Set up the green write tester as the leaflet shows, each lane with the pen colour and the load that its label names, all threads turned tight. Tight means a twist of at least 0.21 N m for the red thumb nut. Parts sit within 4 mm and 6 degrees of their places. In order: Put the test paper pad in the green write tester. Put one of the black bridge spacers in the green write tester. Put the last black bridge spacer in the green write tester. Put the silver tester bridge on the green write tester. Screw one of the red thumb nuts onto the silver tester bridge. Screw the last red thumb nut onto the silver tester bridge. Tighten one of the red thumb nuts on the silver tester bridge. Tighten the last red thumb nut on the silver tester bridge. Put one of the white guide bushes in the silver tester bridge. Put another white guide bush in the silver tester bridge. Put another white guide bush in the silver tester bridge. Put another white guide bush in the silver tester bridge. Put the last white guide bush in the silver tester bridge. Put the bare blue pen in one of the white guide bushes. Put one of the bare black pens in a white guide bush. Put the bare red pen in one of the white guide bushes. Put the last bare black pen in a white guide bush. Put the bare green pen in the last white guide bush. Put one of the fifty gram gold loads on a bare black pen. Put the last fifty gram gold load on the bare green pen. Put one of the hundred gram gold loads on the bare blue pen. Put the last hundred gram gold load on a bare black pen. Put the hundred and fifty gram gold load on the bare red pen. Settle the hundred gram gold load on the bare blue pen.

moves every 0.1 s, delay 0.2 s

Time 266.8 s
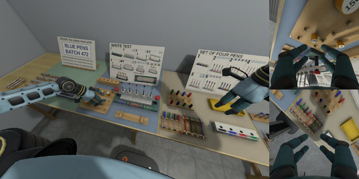C550 R589576295500600500582500558030t519477631i519523631m481524631r481477631e624529227 L445624333545587522456500590034t519525631i519475631m481475631r481525631e377553261 E515550

hold
hold
L500507500
L500515500
L500521500
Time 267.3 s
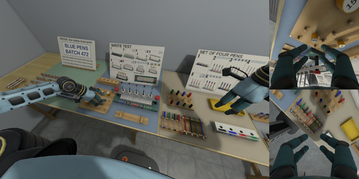C550 R589576295500600500582500558030t519477631i519523631m481524631r481477631e624529227 L445624333545587522456500590034t519525631i519475631m481475631r481525631e378553261 E515550

L500521499
L499515499
hold
hold
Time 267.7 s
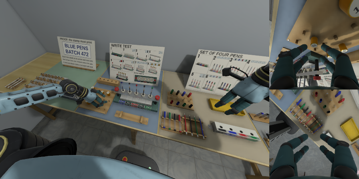C550 R589576295500600500582500558030t519477631i519523631m481524631r481477631e624529227 L445630333545587522456500590034t519525631i519475631m481475631r481525631e378554264 E515550

L500500499
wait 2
Lt500495500i500506500m500505500r500495500
hold
Lt500494500i500506500m500505500r500495500
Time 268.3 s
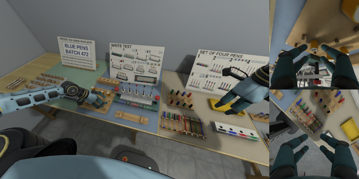C550 R589576295500600500582500558030t519477631i519523631m481524631r481477631e624529227 L445632333545587522456500590034t519525631i519475631m481475631r481525631e378554264 E515550

Lt500494500i500506500m500505500r500495500
Lt500494500i500506500m500505500r500495500
Lt500494500i500506500m500505500r500495500
Lt500499500i500501500m500505500r500495500
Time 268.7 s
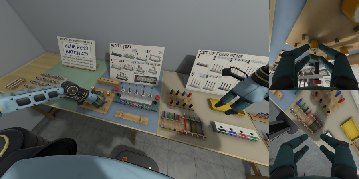C550 R589576295500600500582500558030t519477631i519523631m481524631r481477631e624529227 L445632333545587522456500590021t519519631i519481631m481481631r481520631e378554264 E515550

Lm500505500r500495500
Lt500500499i500501499m500505500r500495500
Lm500505500r500495500
Lm500505500r500495500
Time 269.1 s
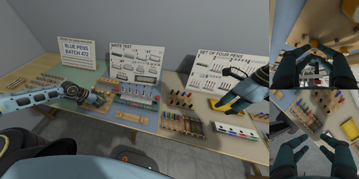C550 R589576295500600500582500558030t519477631i519523631m481524631r481477631e624529227 L445632333545587522456500590018t519517632i519483632m481486631r481514631e378554264 E515550

Lm500505500r500495500
Lm500505500r500495500
Lt500497499i500505498m500503498r500497498
Lt500493498i500511496m500508496r500492496
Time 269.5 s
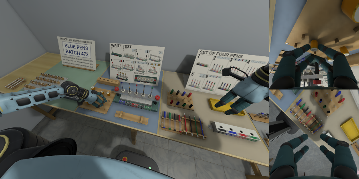C550 R589576295500600500582500558030t519477631i519523631m481524631r481477631e624529227 L445632333545587522456500590018t519517631i519483632m481492631r481508631e378554264 E515550

Lt500490496i500516494m500513493r500488493
L500495499t500490496m500513493r500487493
L500487499500501500500i500515494
L502474500500502500500r500488494
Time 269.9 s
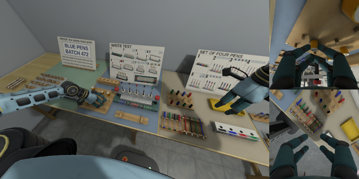C550 R589576295500600500582500558030t519477631i519523631m481524631r481477631e624529227 L445632333545587522456500590015t519516631i519484631m481494630r481506630e378554264 E515550

L505461500500505500500
L512451501500508500500
L520445502500511500500
L530446504500512500500
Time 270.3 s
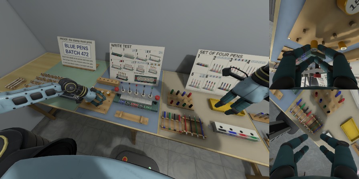C550 R590576295500600500582500558030t519477631i519523631m481524631r481477631e624529227 L446625333546587521458500591014t519515630i519485631m481495630r481506630e378553262 E515550

L539449506500514500500
L545454508500515500500
L549458508500515500500e519491548
Re500498500 L551460509500515499500e523486549
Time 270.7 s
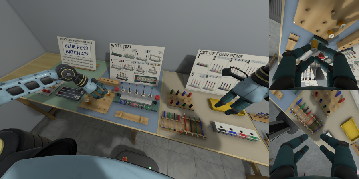C550 R590576295500600500582500558030t519477631i519523631m481524631r481477631e624529227 L454608334547587515470500595014t519515630i519485631m481495630r481506630e379552267 E515550

L552461508500515499500
L552461509500515499500
L552461508500514500500
L552466508500513500500
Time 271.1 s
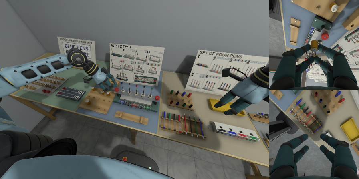C550 R589577295500600500582500558030t519477631i519523631m481524631r481477631e624529226 L470595337550587506487500599014t519515630i519485631m481495630r481506630e386549283 E515550

L551473508500511500500
L543485507501508499500
L528500504501505499500
L514508502
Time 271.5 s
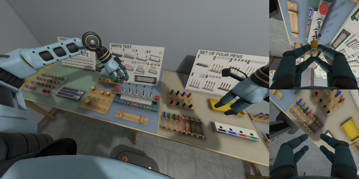C550 R589577295500600500582500558030t519477631i519523631m481524631r481477631e624529226 L487584341549587498503501600014t519515630i519485631m481495630r481506630e398544298 E515550

L504508500
hold
L499501499
hold
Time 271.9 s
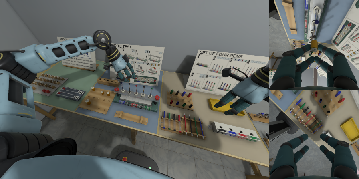C550 R589577294500600500582500558030t519477631i519523631m481524631r481477631e624529226 L495584342550587496507500600014t519515630i519485631m481495630r481506630e403543303 E515550

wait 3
L499500498
hold
hold
L499499499
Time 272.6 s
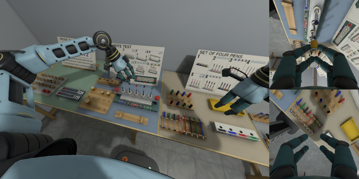C550 R589577294500600500582500558030t519477631i519523631m481524631r481477631e624529226 L495585342550587497507500600014t519515630i519485631m481495630r481506630e403543302 E515550

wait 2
L500505500499501499500t500492497i500514495m500510495r500490495
L501511500498501499500t500493498i500512496m500509496r500491496
L501516500t500494498i500511496m500508496r500492496
L501517500m500507497r500493497
